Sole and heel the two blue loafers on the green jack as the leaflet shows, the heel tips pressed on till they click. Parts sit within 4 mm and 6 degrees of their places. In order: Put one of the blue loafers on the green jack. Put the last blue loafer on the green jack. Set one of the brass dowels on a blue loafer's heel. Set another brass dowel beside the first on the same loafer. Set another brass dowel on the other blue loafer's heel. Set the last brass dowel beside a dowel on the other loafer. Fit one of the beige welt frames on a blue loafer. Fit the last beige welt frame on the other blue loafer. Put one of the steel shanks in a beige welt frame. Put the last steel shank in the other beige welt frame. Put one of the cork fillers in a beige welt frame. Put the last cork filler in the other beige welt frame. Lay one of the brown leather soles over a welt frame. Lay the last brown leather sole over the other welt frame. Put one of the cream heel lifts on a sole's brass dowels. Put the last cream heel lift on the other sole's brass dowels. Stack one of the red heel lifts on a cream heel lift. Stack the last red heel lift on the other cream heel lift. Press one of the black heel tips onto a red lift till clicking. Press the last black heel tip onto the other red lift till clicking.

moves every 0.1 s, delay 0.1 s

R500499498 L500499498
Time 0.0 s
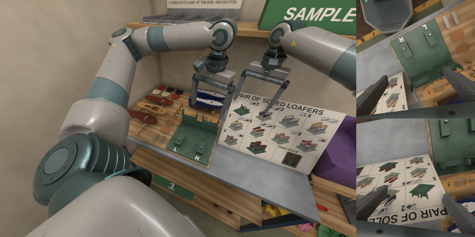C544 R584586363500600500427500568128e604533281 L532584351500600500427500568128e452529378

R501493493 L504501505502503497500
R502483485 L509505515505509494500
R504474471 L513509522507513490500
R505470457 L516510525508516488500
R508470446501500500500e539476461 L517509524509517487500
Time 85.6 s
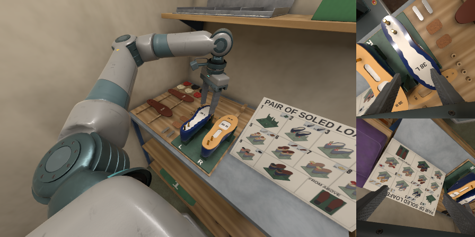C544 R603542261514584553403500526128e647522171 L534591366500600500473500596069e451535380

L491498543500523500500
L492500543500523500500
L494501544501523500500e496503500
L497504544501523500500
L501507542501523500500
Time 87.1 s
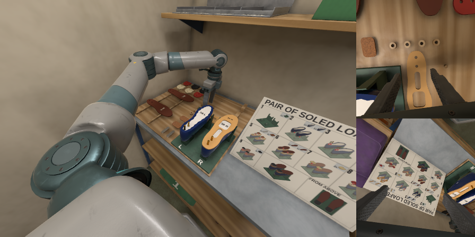C544 R603542261514584553403500526128e647521171 L547617398500600500566501575069e463550382

L500516499
hold
L499502499
hold
hold
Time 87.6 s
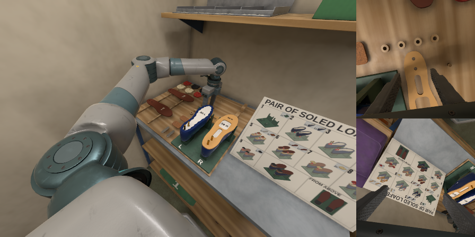C544 R603542261514584553403500526128e647521171 L547623398499600500571501570069e464552382

L499500499
L500507499
L500514499
L500520499
L499521500
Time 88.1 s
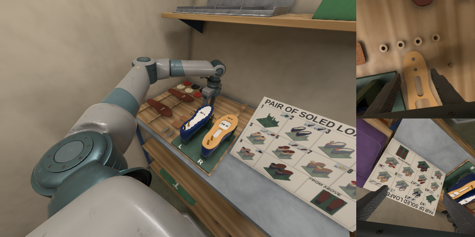C544 R603542261514584553403500526128e647521171 L548627398500600500571500570069e464554382

L499519499
L499514499
L500508499
hold
hold
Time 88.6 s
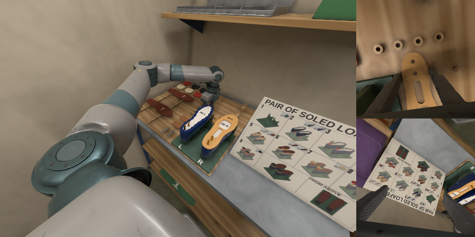C544 R603542261514584553403500526128e647521171 L548633398500600500571501570069e464557381

L499499500500500499486
hold
hold
L499499499
L499497499
L499484499500499500500
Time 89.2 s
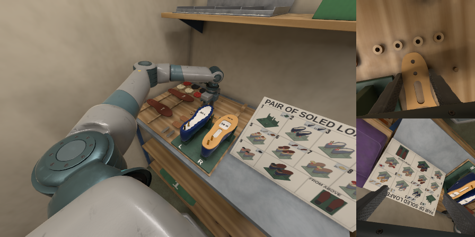C544 R603542261514584553403500526128e647521171 L547633398500600500571500570061e464558382

L500468499500497500500e502484501
Re500499500 L500451499500491500500e502476500
L499442499500484500500e501471499
L496440500500478500500
L492443500500476500500
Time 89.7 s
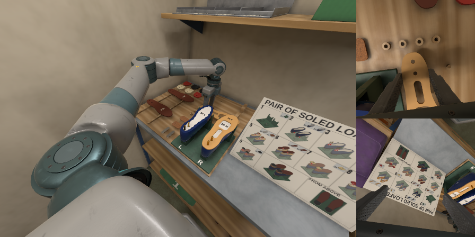C544 R603542261514584552403500526128e647521171 L547621398500600500565500576061e463551381

L485448500500476500500
L478455496500476500500
L473463489500476500500
L471471479499476500500
L473479471499476501500e476490498
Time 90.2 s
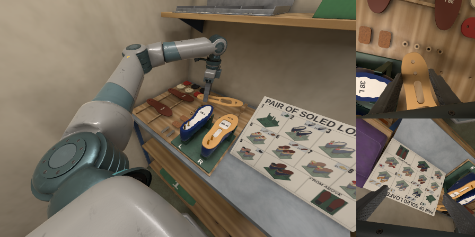C544 R603541261514584553403500526128e647521171 L540598397501600501531499595061e455540381

L476484465499476501500e479491498
L479488460499475501500e482492498
L481490458500475500500e483492497
L483490457500476500500
L484491457499476500500
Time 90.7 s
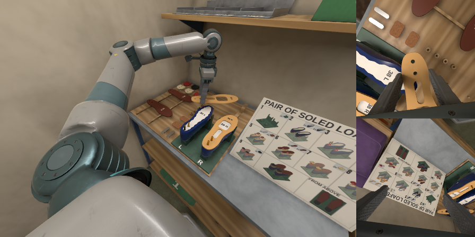C544 R603542261514584552403500526128e647522171 L531593382500600501495499600061e446538379

L485491457499476500500
L485492456499476500500
L484492455499476500500
L482493454499476500500
L479494454499477500500
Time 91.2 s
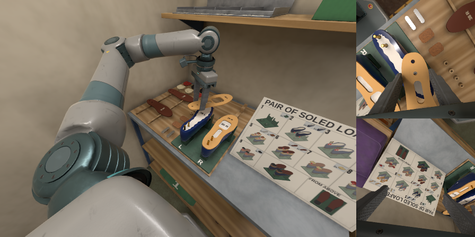C544 R603542261514584552403500526128e647521171 L525589364500600501461499592061e442535378

L477496455499478500500
L476500460499480500500e487493496
L478507468499482500500
L484514479499486500500
L490518488499489500500
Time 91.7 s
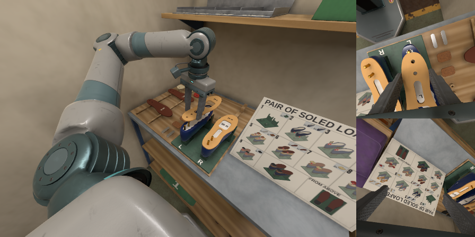C544 R603542261514584553403500526128e647521171 L516589348500600500437500578061e437533377

L495514495
L498507498
hold
hold
hold
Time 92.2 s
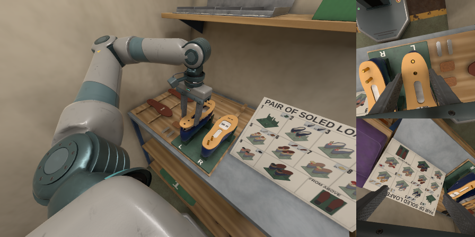C544 R603542261514584553403500526128e647521171 L514594345500600499430500571061e435535377

L500500500
L501502500
L501504500
L500505500
L500506500
L499506499
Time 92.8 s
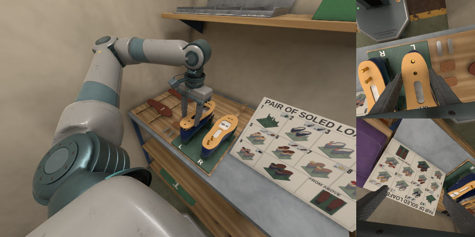C544 R603542261514584553403500526128e647521171 L514596346500600499430500572061e436536377

L499507499
L499506499
L499506499
L499506499
L499507499
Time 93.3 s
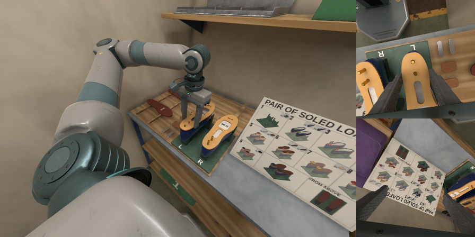C544 R603542261514584553403500526128e647521171 L514598346500600499430500572061e436537378

L500507499
L500506499
L500506499
L500506500
hold
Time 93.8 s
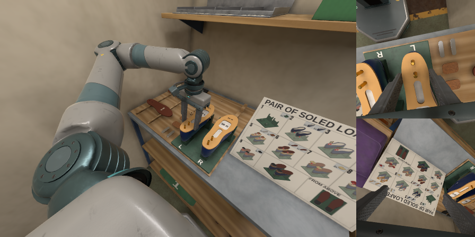C544 R603542261514584553403500526128e647521171 L514602346500600499430500572061e436538378

hold
L499501499500499500500
hold
hold
L499499499500500500500
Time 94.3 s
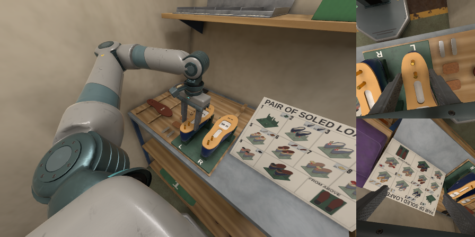C544 R603542261514584552403500526128e647521171 L514602346500600499430501571061e436539378

hold
hold
hold
hold
L499499499500500500517
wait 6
L500500500
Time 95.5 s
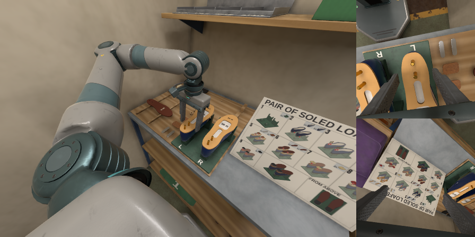C544 R603542261514584553403500526128e647521171 L514602346500600499430501571078e436539378

L499493500
L497480501
L493468503501499500460
L486465507501499500460
L477474510500498500475
L466489514500498500500
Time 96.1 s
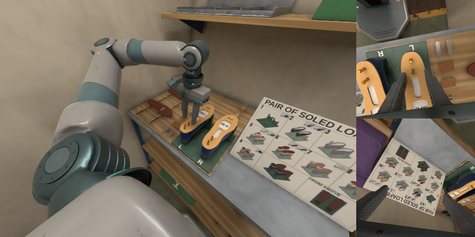C544 R603542261514584553403500526128e647521171 L512593347500600500429500571035e431536376

L458508517500498500500
L454526518500498500500
L458541516500498500500
L467552513
L477555508501499501500
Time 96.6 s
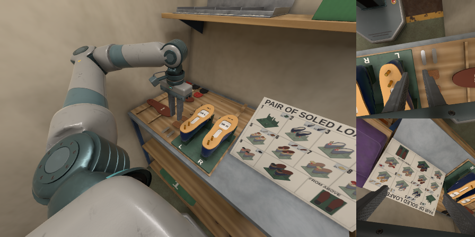C544 R603542261514584553403500526128e648521171 L496600354501600499427501568032e411546369

L487551504e484515493
L493544502e492510497
L496535500e497510499
L498524499e498507500
L499514499
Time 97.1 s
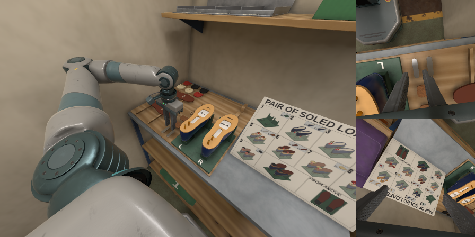C544 R603542261514584553403500526128e647521171 L491620356500600500427500568032e406551367

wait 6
L500499499
hold
hold
L500506499
L500513499
